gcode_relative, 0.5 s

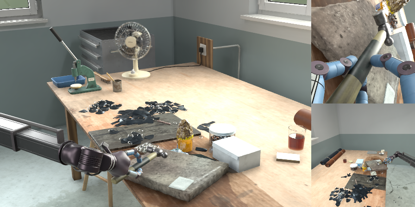R 681 -653 827, 78 41 -47, 61 -66 44, 21, tips 0 -18 146, 18 11 146, -15 5 146. Camera 206 -1915 1520, 38 87 -32, 91 -41 -3

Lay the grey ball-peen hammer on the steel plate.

G91 G1 X25.2 Y111.3 Z9.9 A1.1 B-2.2 C-12.4 S18.0
M100 (index) 1.2 -0.3 1.0
